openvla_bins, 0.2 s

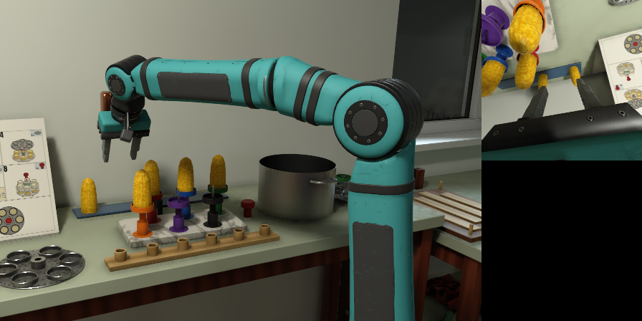R -292 -13 1267, -25 73 64, -89 9 -45, 56. Camera 505, 3 -97 -24

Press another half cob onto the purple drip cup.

103 124 154 128 128 128 131
